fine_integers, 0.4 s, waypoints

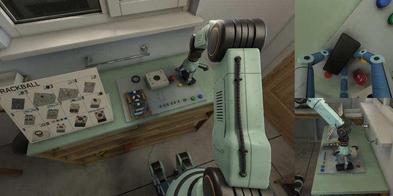R 532 -227 39, -1 0 -100, -22 98 0, 58, tips 0 -42 147, 29 19 146, -29 18 146. Base. Head -17 57. Camera 46 189 698, 52 -16 -84, -30 -95 0
53219,-22651,3860,3433,-31163,6,5836,0,-4244,14681,2925,1862,14578,-2915,1831,14571,0,0,0,-3014,9987

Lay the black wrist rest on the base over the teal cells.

51560,-18167,8060,-203,-31365,1,4281,0,-2861,14386,2885,1013,14465,-2856,998,14458,49,-42,-1,-3014,9983
